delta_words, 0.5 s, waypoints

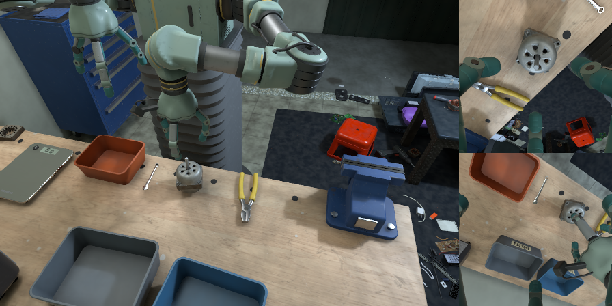R -278 315 596, 0 100 0, 96 0 -28, 142, tips 0 -82 147, 71 41 147, -71 41 147. L -131 483 541, -2 100 -5, -80 2 60, 83, tips 0 50 146, 42 -24 146, -43 -25 146. Camera 655, -2 70 72, 100 3 0

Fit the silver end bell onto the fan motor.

R right 0 tipaway 0 L up 4 tipaway 0 open 1t500499500i500499500m500500500
